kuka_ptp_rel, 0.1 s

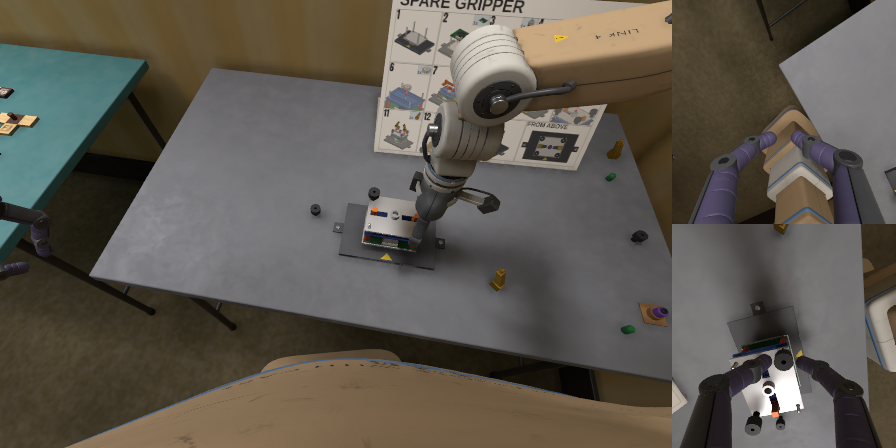R joints 93 22 -109 104 -72 -3 22, 359 -182 112, 0 0 -100, -85 52 0, 27, tips 0 -22 146, 0 22 146. L joints 128 65 -127 124 -79 10 -78, 302 401 216, -1 0 -100, 72 -69 0, 16, tips 0 17 146, 0 -16 146. Torso joints 520. Base. Head -5 60. Camera 87 -4 623, 50 -4 -87, -8 -100 0

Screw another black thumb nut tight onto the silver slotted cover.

R: PTP_REL {A1 2.19, A2 0.21, A3 -0.77, A4 1.57, A5 0.35, A6 1.51, A7 1.23}
L: PTP_REL {A1 -0.51, A2 -0.02, A3 -0.18, A4 -0.07, A5 0.42, A6 -0.48, A7 -0.03}
L: GRIP(16.1)
SET_torso({t1 2.9})
